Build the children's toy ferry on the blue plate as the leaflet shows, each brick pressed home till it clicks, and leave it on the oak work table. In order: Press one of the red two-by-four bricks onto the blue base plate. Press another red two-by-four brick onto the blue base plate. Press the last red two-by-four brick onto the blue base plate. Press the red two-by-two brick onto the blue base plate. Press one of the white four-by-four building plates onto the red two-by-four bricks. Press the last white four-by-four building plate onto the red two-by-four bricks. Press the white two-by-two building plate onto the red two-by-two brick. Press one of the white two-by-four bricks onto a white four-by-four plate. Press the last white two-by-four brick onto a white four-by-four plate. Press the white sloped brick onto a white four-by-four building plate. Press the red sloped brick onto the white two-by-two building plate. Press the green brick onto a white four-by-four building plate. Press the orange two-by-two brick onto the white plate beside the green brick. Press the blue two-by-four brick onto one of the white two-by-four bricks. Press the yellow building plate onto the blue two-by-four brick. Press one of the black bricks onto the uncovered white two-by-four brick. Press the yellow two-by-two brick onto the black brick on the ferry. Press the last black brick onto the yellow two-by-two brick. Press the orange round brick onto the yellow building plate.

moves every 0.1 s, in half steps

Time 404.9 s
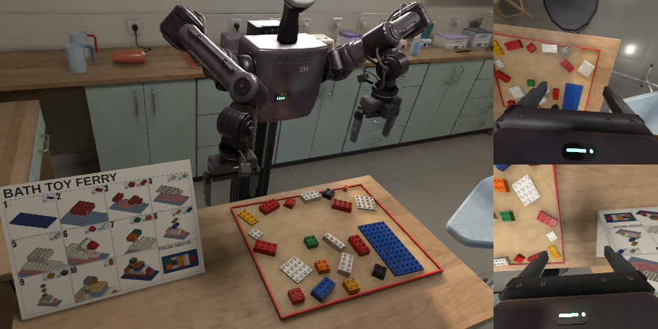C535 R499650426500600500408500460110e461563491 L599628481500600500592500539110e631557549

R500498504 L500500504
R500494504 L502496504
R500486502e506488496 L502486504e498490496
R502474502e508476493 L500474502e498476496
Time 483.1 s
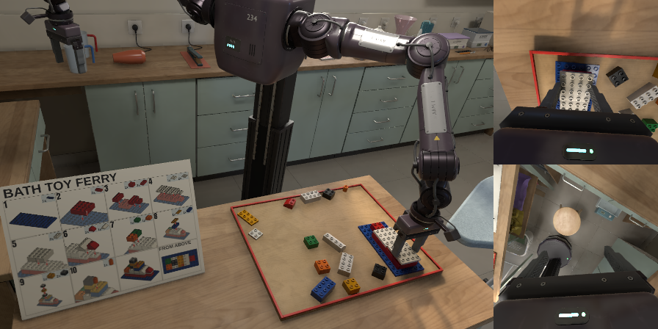C535 R369607519500600500420500560110e405521584 L623683421500600500405500469057e618564478

L498504506
L500506504
L500514504
L500524504
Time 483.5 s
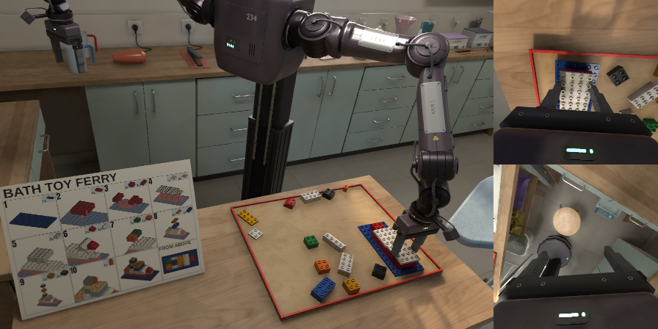C535 R369607519500600500420500560110e405521584 L623683421500600499405500469057e617564478

L500532504
L500538504
L500540504
hold
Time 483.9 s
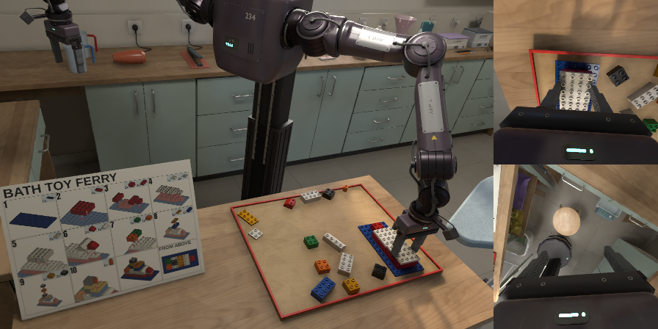C535 R368608520501600500420501560110e405521584 L623683421500600499405500469057e617564477

hold
hold
L500518504
L500500504
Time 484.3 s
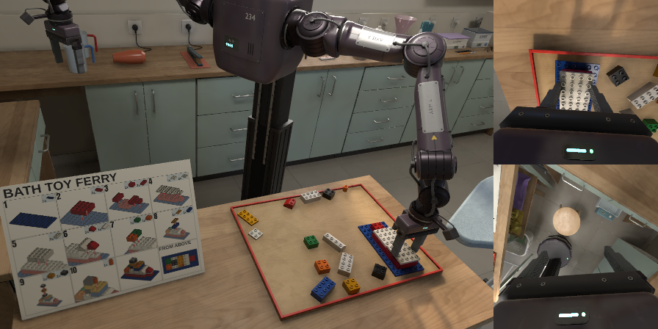C535 R369608519500600500420500560110e405521584 L623683421500600499405500469057e617564477

L500494502
L500490500
L500490502500500500500
L498494504
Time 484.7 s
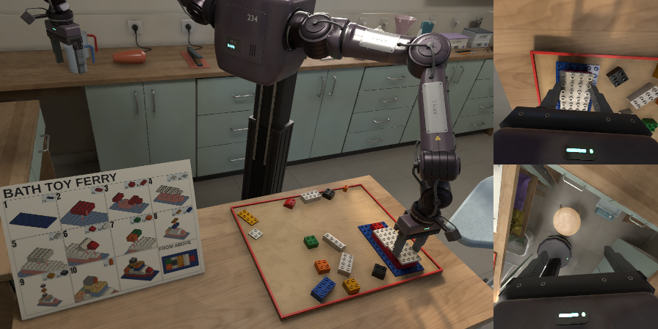C535 R369607518500600500420500560110e405521584 L623682420500600500405500469057e618563478

hold
hold
hold
L500502500
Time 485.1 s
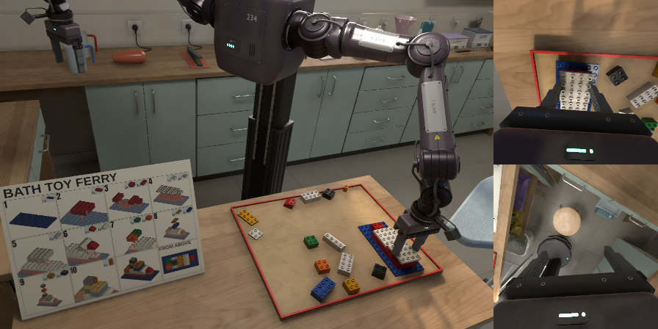C535 R369607519500600500420500560110e405521584 L623682421500600500405500469057e618563478

hold
L498502506
L499502508
L498504506
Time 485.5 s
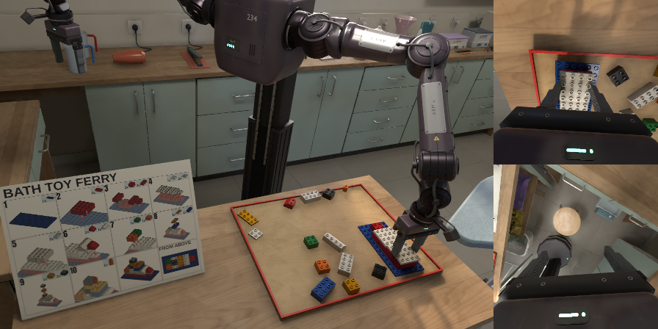C535 R369607519500600500420500560110e405521584 L623683421500600500405500469057e618564478

L498506504
L500516504
L500526504
L500532504
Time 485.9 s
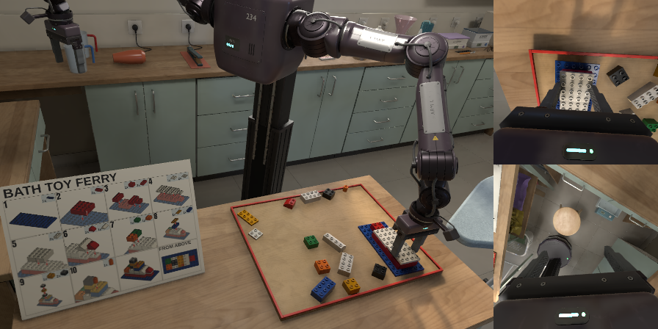C535 R369607520500600500420500560110e405521584 L623683421500600499405500469057e617564477

L500540504
hold
hold
hold
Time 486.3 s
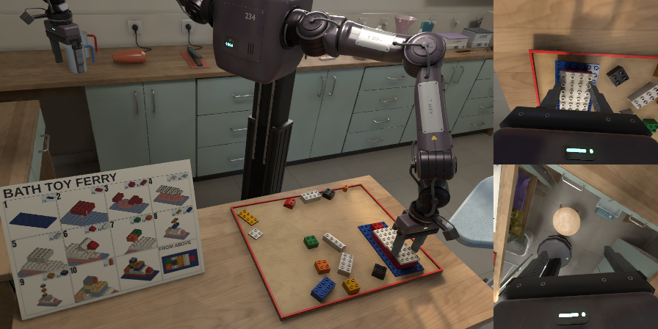C535 R368608520500600500420501560110e405521584 L623683421500600499405500469057e617565477

hold
L500520504
L500502504
L500494502
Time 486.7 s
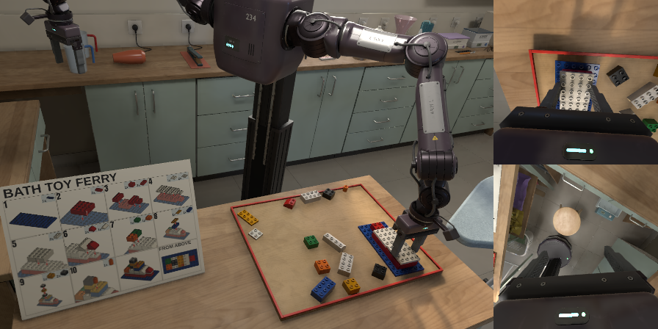C535 R369608519500600500420500560110e405521584 L623683421500600499405500469057e617564478

L500490500
hold
hold
L498498504
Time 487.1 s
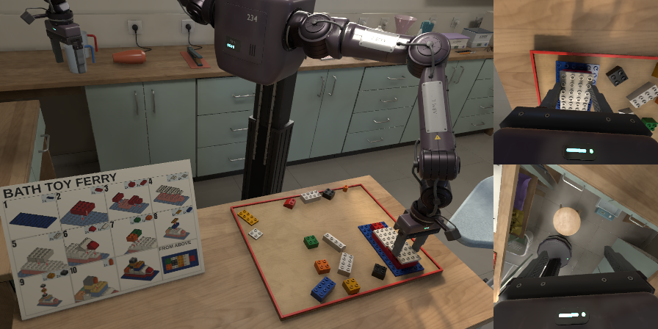C535 R369607519500600500420500560110e405521584 L623682421500600500405500469057e618563478

hold
hold
hold
L500500502
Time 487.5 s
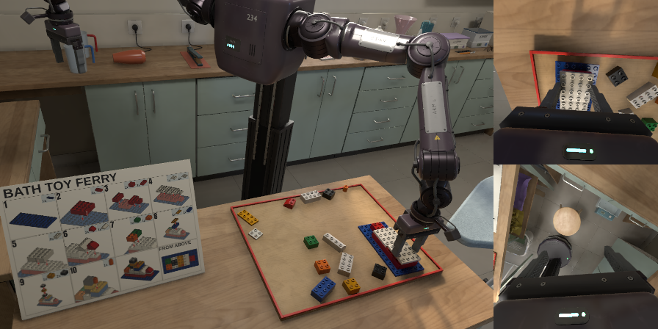C535 R369607519500600500420500560110e405521584 L623683420500600500405500469057e617563478

L500500502
L498502506
L499502508
L500504506
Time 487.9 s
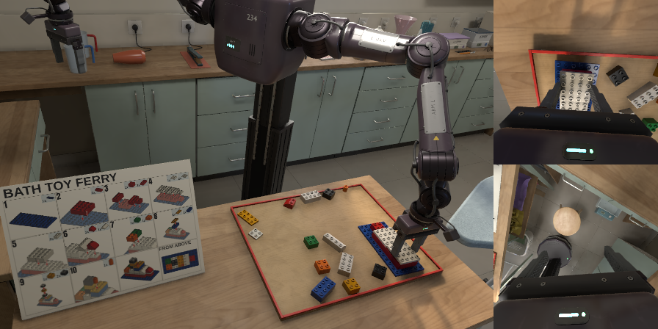C535 R369607519500600500420500560110e405521584 L623683421500600500405500469057e617563478

L500508504
L500516504
L500526504
L500532504
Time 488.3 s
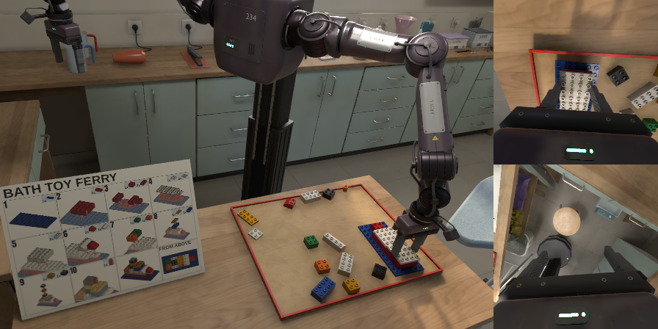C535 R369607519500600500420500560110e405521584 L623683421500600499405500469057e617564477

L500540502
hold
hold
hold
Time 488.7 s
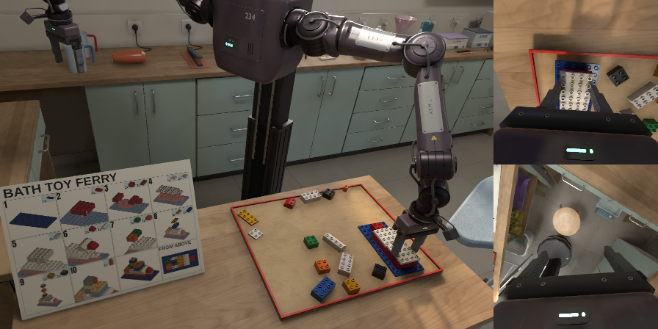C535 R368608520501600500420501560110e405521584 L623683421500600499405500469057e617565477

L500520504
L500502504
L500494502
L500490500
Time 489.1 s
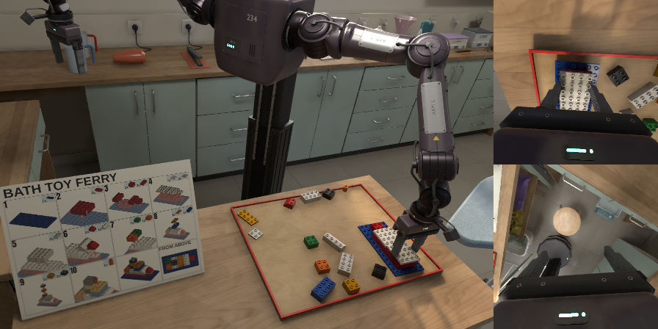C535 R370607518500600500420500560110e405521584 L623683421500600500405500469057e618563478

hold
L496494504
hold
hold
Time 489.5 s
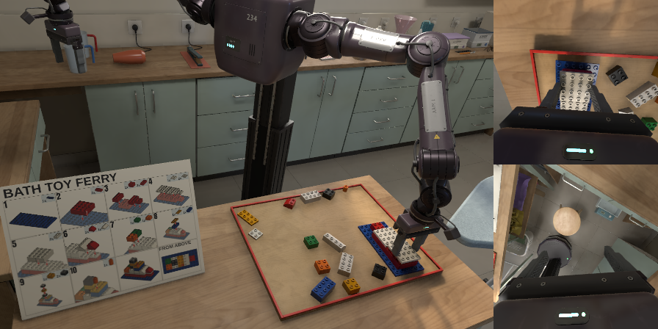C535 R369607519500600500420500560110e405521584 L623682421500600500405500469057e618563478

hold
hold
L500500504
L498502504
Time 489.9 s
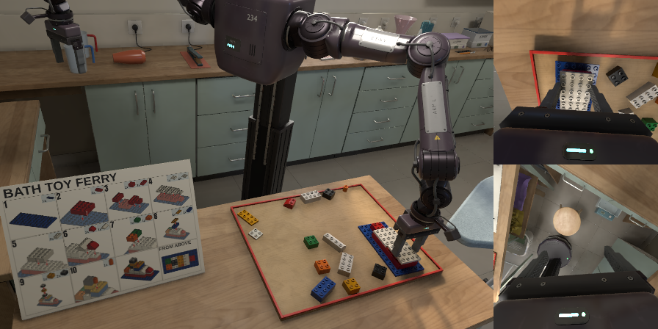C535 R369607519500600500420500560110e405521584 L623683421500600500405500469057e617563478

L498502506
L499502508
L499504508
L500508504
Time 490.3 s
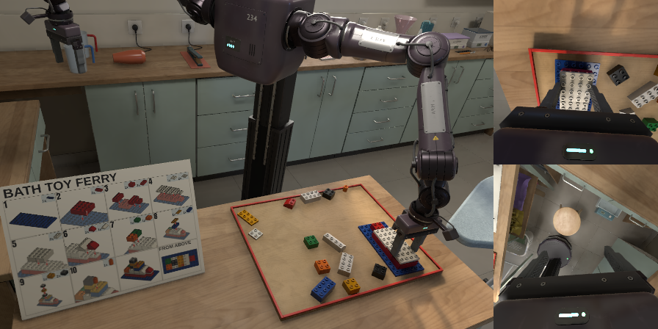C535 R369607519500600500420500560110e405521584 L623684421500600500405500469057e618563478

L500514504
L500524504
L500532504
L500538504
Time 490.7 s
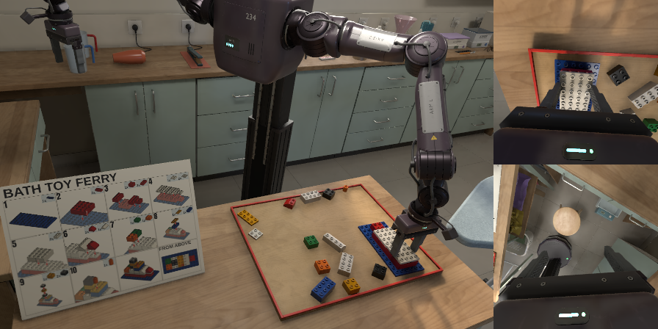C535 R368607520500600500420501560110e405521584 L623684421500600499405500469057e617564477

hold
hold
hold
hold
